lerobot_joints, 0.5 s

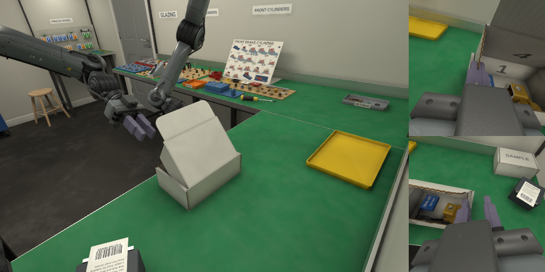R joints -45 34 -62 110 66 8 -4, 117 -164 210, 88 4 -47, 19 -94 28, 27. L joints -26 1 -68 50 84 26 45, 147 66 116, 98 -1 -17, 0 -100 3, 2. Torso joints 699. Base. Camera 611 -412 498, -63 59 -50, 71 70 -6
{"right_j1.pos": -45.5, "right_j2.pos": 34.2, "right_j3.pos": -62.4, "right_j4.pos": 110.1, "right_j5.pos": 66.4, "right_j6.pos": 8.0, "right_j7.pos": -3.8, "right_grip.pos": 29, "left_j1.pos": -25.7, "left_j2.pos": 0.9, "left_j3.pos": -68.4, "left_j4.pos": 49.5, "left_j5.pos": 83.8, "left_j6.pos": 26.0, "left_j7.pos": 44.7, "left_grip.pos": 2, "t1.pos": 698.8, "forward.pos": 0.0, "left.pos": 0.0, "turn_left.pos": 0.0}

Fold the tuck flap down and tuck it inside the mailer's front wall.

{"right_j1.pos": -46.6, "right_j2.pos": 45.0, "right_j3.pos": -64.1, "right_j4.pos": 134.4, "right_j5.pos": 66.5, "right_j6.pos": -11.5, "right_j7.pos": -47.2, "right_grip.pos": 64, "left_j1.pos": -25.6, "left_j2.pos": 0.9, "left_j3.pos": -68.4, "left_j4.pos": 49.6, "left_j5.pos": 83.7, "left_j6.pos": 26.0, "left_j7.pos": 44.7, "left_grip.pos": 0, "t1.pos": 698.8, "forward.pos": 0.0, "left.pos": 0.0, "turn_left.pos": 0.0}
